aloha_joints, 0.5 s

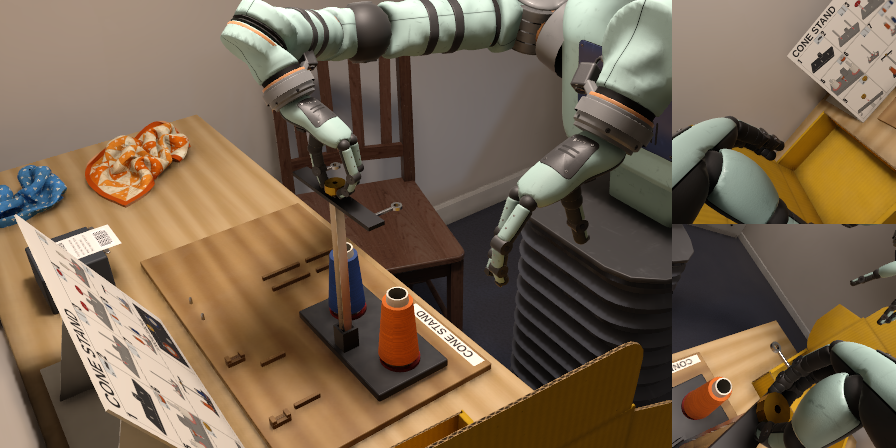R joints 95 34 -53 57 152 -113 -26, 554 -39 300, 0 0 -100, -34 94 0, 21, tips 12 22 104, 20 55 105, 6 56 105. L joints 89 84 -51 113 113 -101 83, 500 270 359, 0 0 -100, -100 0 0, 81, tips 13 10 103, 18 -89 104, 3 -90 105. Torso joints 240. Base. Camera 892 671 747, -36 -76 -54, -88 46 -6
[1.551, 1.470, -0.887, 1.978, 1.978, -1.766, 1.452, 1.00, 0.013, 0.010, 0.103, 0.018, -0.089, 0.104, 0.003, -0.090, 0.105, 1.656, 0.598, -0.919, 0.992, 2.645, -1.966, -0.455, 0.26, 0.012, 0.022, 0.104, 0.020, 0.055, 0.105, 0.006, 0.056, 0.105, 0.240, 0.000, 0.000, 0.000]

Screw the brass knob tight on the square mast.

[1.550, 1.469, -0.887, 1.976, 1.977, -1.765, 1.450, 1.00, 0.013, 0.010, 0.103, 0.018, -0.089, 0.104, 0.003, -0.090, 0.105, 1.657, 0.868, -1.081, 1.553, 2.007, -1.344, 0.472, 0.08, 0.013, 0.033, 0.101, 0.019, 0.050, 0.104, 0.005, 0.051, 0.103, 0.240, 0.000, 0.000, 0.000]
